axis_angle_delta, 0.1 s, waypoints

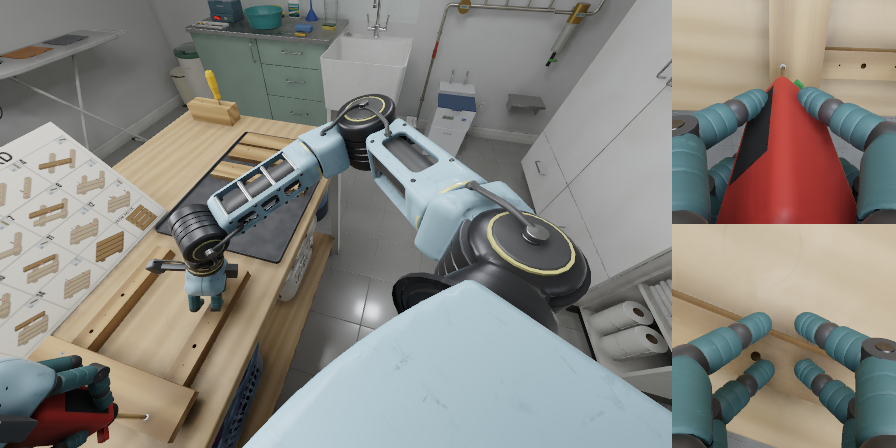R 439 -17 49, 19 23 -96, 78 -63 0, 14, tips 19 -15 131, 19 15 131, -19 15 131, -19 -15 131. L 323 159 187, -1 0 -100, 50 -87 0, 16, tips 21 15 129, 19 -17 129, -19 -16 129, -19 18 130. Base. Head -46 52. Camera 101 -55 554, 44 -44 -78, -71 -70 0

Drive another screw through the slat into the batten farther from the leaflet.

right position: 0.0 0.0 -0.7; rotation: 0.07 0.86 -0.51 0.4; gripper: 1.4; thumb: 0.0 0.0 0.0; index: 0.0 0.0 0.0; middle: 0.0 0.3 0.1; ring: 0.0 -1.0 0.3
left position: 0.1 0.1 -1.5; rotation: 0.26 0.32 -0.91 1.5; gripper: 0.3; thumb: -0.3 -3.0 -1.8; index: 0.0 4.5 -3.4; middle: 0.0 4.3 -3.3; ring: 0.0 -4.6 -3.5
base: 0.0 0.1 0.0
head: 0.2 0.0
